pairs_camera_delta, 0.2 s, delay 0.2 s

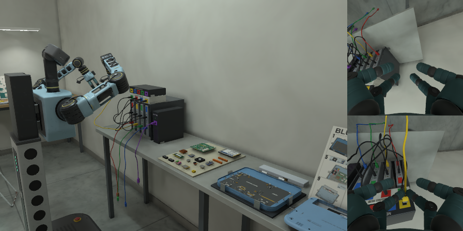R -357 -157 1748, 18 81 56, -62 -35 71, 36, tips 19 -26 111, 19 26 111, -19 9 129, -19 -8 127. L -536 -189 1916, 51 78 36, -31 -22 92, 37, tips 19 27 111, 19 -26 111, -19 -19 131, -19 18 131. Base. Camera 1324, -1 -97 -24

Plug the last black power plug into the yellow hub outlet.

R: position x=+10 y=+5 z=+9 rotation rx=+0.3 ry=+0.0 rz=-0.3 grip=+1 thumb thumb_x=+0 thumb_y=+0 thumb_z=+0 index index_x=+0 index_y=+0 index_z=+0 middle middle_x=+0 middle_y=-19 middle_z=-11 ring ring_x=+0 ring_y=+18 ring_z=-10 | L: position x=+0 y=+0 z=+0 grip=+1 thumb thumb_x=+0 thumb_y=+0 thumb_z=+0 index index_x=+0 index_y=-1 index_z=+1 middle middle_x=+0 middle_y=+0 middle_z=+0 ring ring_x=+0 ring_y=+0 ring_z=+0 | base forward=+0 left=+0 turn_left=+0.0
